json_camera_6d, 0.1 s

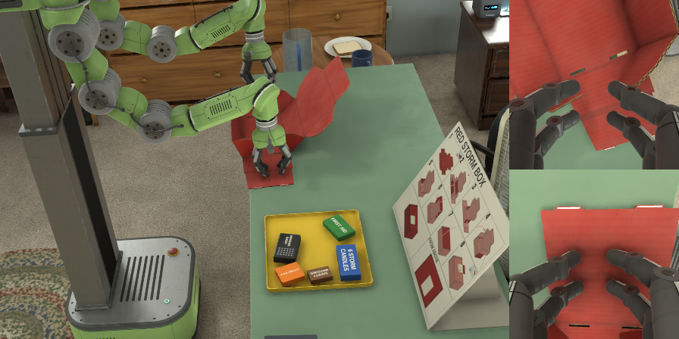R 54 -4 1950, 13 80 59, -99 16 1, 24, tips 18 -20 146, 18 20 147, -18 20 147, -18 -20 147. L 19 -276 2191, 11 91 41, -93 -5 37, 27, tips 18 21 146, 18 -22 147, -18 -23 146, -18 22 147. Base. Camera 1172, -8 -80 -59
{"right": {"position": [0.054, -0.004, 1.950], "rotation": [0.084, 0.586, -0.806, -0.988, 0.156, 0.010], "gripper": 0.024, "thumb": [0.018, -0.020, 0.146], "index": [0.018, 0.020, 0.147], "middle": [-0.018, 0.020, 0.147], "ring": [-0.018, -0.020, 0.147]}, "left": {"position": [0.019, -0.276, 2.191], "rotation": [-0.356, 0.421, -0.834, -0.927, -0.050, 0.371], "gripper": 0.027, "thumb": [0.018, 0.021, 0.146], "index": [0.018, -0.022, 0.147], "middle": [-0.018, -0.023, 0.146], "ring": [-0.018, 0.022, 0.147]}, "base": [0.000, 0.000, 0.000]}

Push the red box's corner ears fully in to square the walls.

{"right": {"position": [0.052, 0.006, 1.958], "rotation": [0.082, 0.587, -0.805, -0.988, 0.154, 0.012], "gripper": 0.032, "thumb": [0.018, -0.020, 0.147], "index": [0.018, 0.028, 0.149], "middle": [-0.018, 0.027, 0.150], "ring": [-0.018, -0.020, 0.147]}, "left": {"position": [0.024, -0.285, 2.184], "rotation": [-0.599, 0.379, -0.706, -0.797, -0.195, 0.572], "gripper": 0.008, "thumb": [0.018, 0.009, 0.142], "index": [0.018, -0.004, 0.141], "middle": [-0.018, -0.005, 0.140], "ring": [-0.018, 0.004, 0.140]}, "base": [0.000, 0.000, 0.000]}
